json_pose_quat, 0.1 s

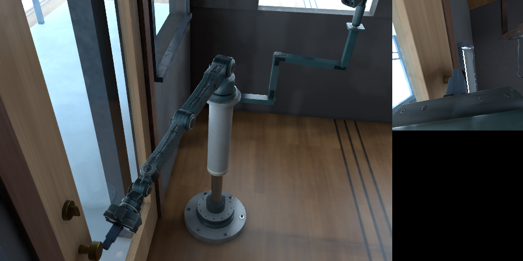R 834 -274 862, 94 -28 -21, 27 96 -7, 0. Camera 1438 91 1819, -78 -11 -62, -15 99 0
{"arm": {"position": [0.834, -0.274, 0.862], "rotation": [0.620, 0.083, 0.772, -0.112], "gripper": 0.000}}

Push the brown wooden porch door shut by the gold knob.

{"arm": {"position": [0.836, -0.253, 0.865], "rotation": [0.625, 0.070, 0.772, -0.094], "gripper": 0.040}}
